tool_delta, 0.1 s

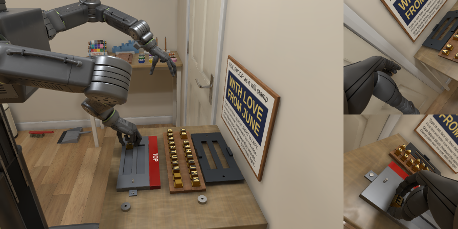R -160 524 758, 0 100 2, 100 0 9, 31, tips 12 17 104, 20 61 106, 5 62 105, -8 34 53, -18 33 48. L -42 342 1032, 0 100 0, -99 0 16, 81, tips 13 10 103, 18 -89 104, 3 -90 105, -11 -90 102, -24 -88 86. Base. Camera 555, 0 47 88, 100 0 0

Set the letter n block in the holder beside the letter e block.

R500500491t500500500i500500500m500500500r500500501l500500500 L500500500500500500500 B500500500
